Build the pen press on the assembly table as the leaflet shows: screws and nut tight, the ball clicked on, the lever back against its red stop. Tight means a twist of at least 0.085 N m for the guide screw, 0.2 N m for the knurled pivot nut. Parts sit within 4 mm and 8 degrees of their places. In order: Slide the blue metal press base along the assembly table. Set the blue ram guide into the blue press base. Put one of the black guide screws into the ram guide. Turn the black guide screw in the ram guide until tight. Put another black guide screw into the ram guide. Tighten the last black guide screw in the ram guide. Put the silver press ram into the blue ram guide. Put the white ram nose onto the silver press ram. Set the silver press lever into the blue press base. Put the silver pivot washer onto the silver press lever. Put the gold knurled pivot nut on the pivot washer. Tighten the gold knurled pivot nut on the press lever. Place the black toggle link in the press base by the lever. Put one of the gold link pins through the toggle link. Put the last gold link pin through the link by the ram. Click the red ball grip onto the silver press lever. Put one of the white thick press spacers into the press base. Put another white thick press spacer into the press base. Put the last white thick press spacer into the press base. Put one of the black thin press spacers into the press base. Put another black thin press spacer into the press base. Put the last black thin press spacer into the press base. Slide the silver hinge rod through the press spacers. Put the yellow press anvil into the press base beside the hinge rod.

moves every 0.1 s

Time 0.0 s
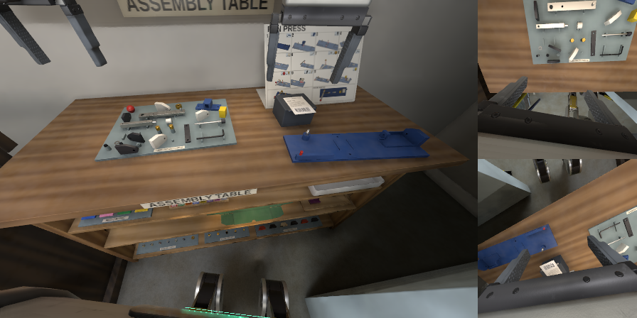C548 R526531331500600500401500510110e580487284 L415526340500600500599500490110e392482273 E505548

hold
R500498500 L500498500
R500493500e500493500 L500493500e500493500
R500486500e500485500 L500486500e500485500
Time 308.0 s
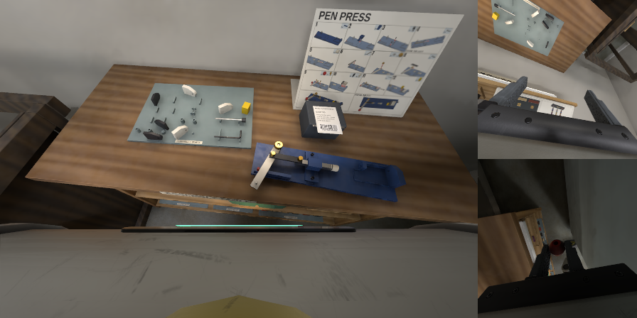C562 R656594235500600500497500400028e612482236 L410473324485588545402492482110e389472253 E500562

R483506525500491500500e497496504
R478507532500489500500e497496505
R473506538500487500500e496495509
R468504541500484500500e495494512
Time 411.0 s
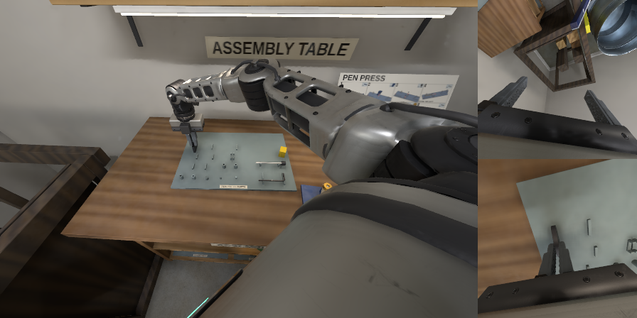C548 R450611375500600500600500499008e509535337 L374476248460588525435492425110e402475180 E461548

R500492500
R500483500
R500475500
R500471500
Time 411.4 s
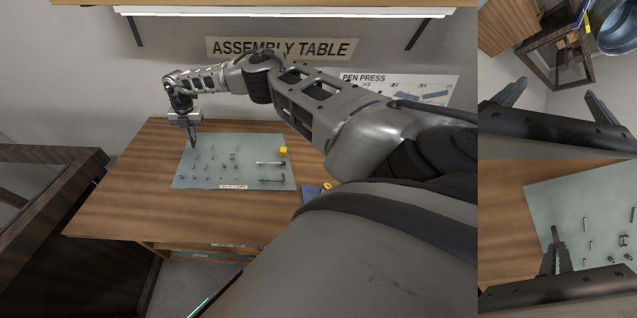C548 R450603375500600501600500499008e510531338 L374476248460588525435492425110e402475180 E461548

R500473500e502482501 Le500500500
R500479500
R500489500
R500497500
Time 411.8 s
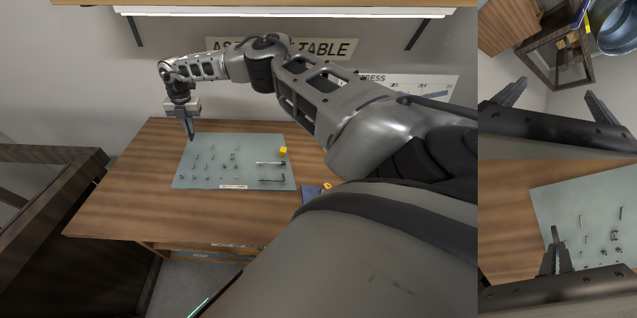C548 R450595375500600500600500499008e511526338 L374476248460588525435492425110e402475180 E461548

hold
hold
B500500499
B500500491
B500500476
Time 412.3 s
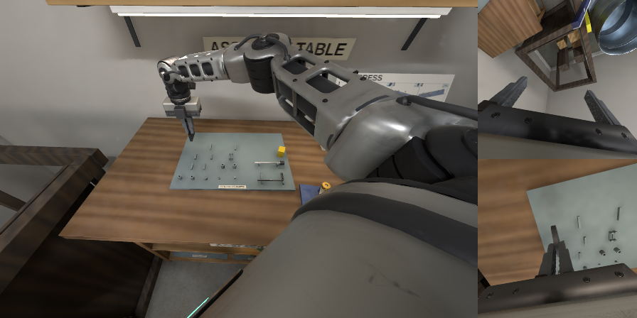C548 R450595375500600501600500499008e510526339 L374476248460588525435492425110e403475179 E461548

R502500501 B500500460
L501500502 B500500447
R501500501 L501500502 B500500438
B500500433
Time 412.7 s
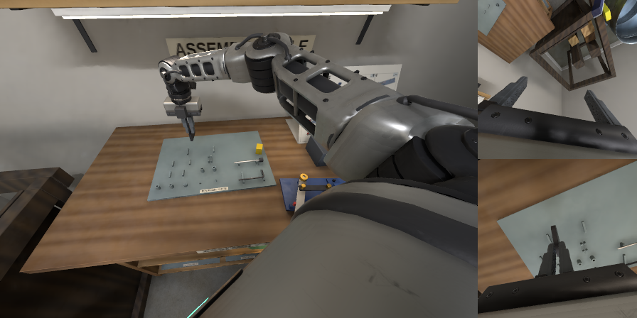C548 R451595375500600500600500499008e509526339 L374476248460588525435492425110e403475177 E461548

R501500500 B500500434
B500500440
B500500450
R499500499 B500500463
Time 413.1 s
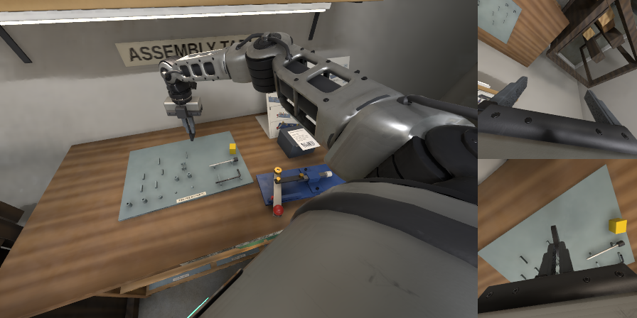C548 R451595375500600500600500499008e510526339 L375476248460588525435492425110e403475179 E461548

R498500499 B500500480
L499500499
R498500499 L499500498
hold
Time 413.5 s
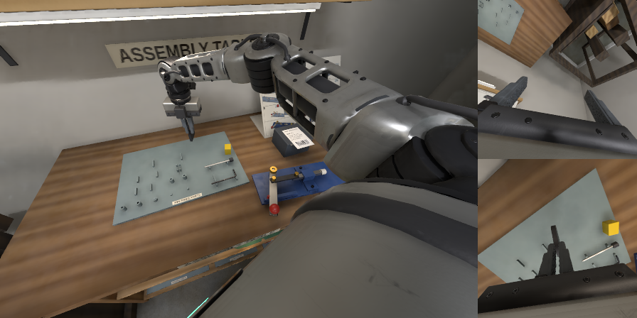C548 R450595375500600500600500499008e511526339 L374476248460588525435492425110e402475180 E461548

hold
hold
R514500495500499500500
R530500489
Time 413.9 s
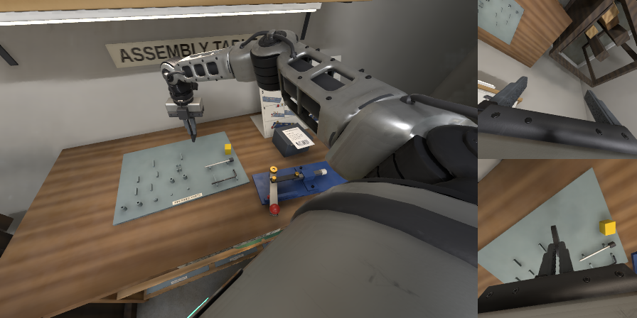C548 R455595373500600501600500500008e515525340 L374476248460588525435492425110e402475180 E461548

R542499486500499500500
R548499483499498500500
R550500482499498500500
R551500481499498500500
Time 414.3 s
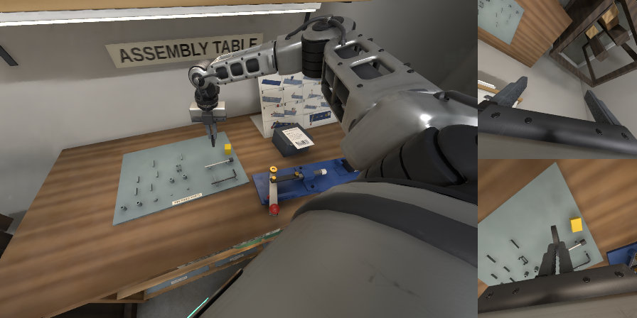C548 R475595365499600501600501503008e538520343 L374476248460588525435492425110e402475180 E461548

R551500481500498499500
R551500482500498499500
R551500482499498500500
R552500482499497500500
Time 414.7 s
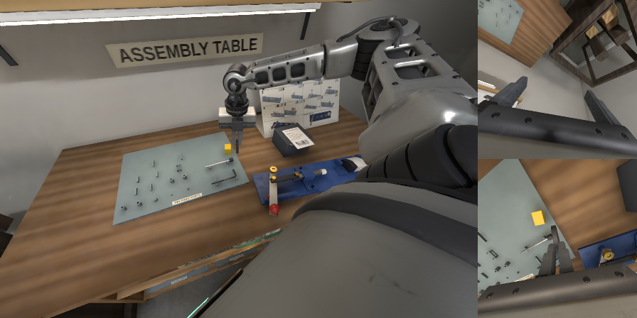C548 R498595357499600501600501506008e562521339 L374476248460588525435492425110e402475180 E461548

R552500482e550505478
R551500482500498499500
R550500482500498499500
R551501482499498499500
